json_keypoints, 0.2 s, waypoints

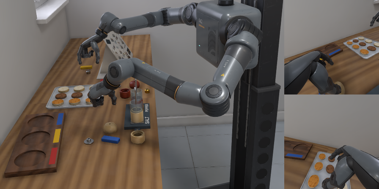R 598 -338 1042, 13 40 -91, 91 -41 -5, 45, tips 17 5 124, 27 88 125, 6 44 75, -13 40 66. L 594 36 983, -18 -38 -91, -95 32 5, 44, tips 17 -5 124, 27 -87 125, 6 -43 74, -13 -40 66. Base. Camera 751 1387 1610, -21 -89 -41, -97 25 -6
{"right": {"points": [582.7, -385.6, 1151.0, 568.7, -324.7, 1043.6, 627.6, -351.4, 1040.3], "thumb": [16.9, 4.5, 123.6], "index": [27.3, 87.7, 125.0], "middle": [5.6, 43.8, 75.0], "ring": [-13.1, 40.2, 66.5]}, "left": {"points": [615.2, 82.2, 1092.1, 563.6, 46.6, 984.9, 624.1, 26.2, 981.6], "thumb": [16.7, -5.0, 123.6], "index": [27.3, -87.5, 125.0], "middle": [5.6, -43.5, 74.5], "ring": [-13.1, -40.1, 66.3]}, "base": [0.0, 0.0, 0.000]}

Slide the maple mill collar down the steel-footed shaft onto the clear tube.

{"right": {"points": [581.9, -385.2, 1151.9, 567.8, -324.2, 1044.5, 626.8, -350.8, 1041.2], "thumb": [16.8, 4.1, 123.6], "index": [27.4, 87.9, 125.0], "middle": [5.6, 44.0, 74.5], "ring": [-13.3, 40.1, 65.8]}, "left": {"points": [588.4, 127.3, 1077.4, 538.4, 89.4, 970.3, 599.4, 71.8, 966.9], "thumb": [16.8, -5.1, 123.6], "index": [27.3, -87.3, 124.9], "middle": [5.6, -43.6, 74.4], "ring": [-13.4, -40.8, 65.6]}, "base": [-0.1, 0.0, 0.000]}
